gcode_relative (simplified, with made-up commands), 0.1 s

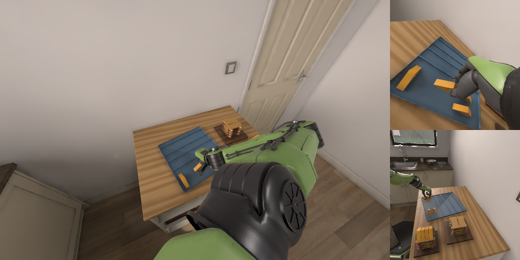R 297 -373 104, -1 -7 -100, 93 -38 2, 7, tips 16 30 124, 16 61 126, 7 44 67, -10 42 59. Base. Head -52 46. Camera 99 -64 750, 43 -55 -72, -79 -61 0

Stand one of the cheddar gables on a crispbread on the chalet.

G91 G1 X10.2 Y-14.0 Z-0.2 A-0.2 B-0.2 C-0.3 S0.0
M100 (middle) 0.0 -0.7 -1.5
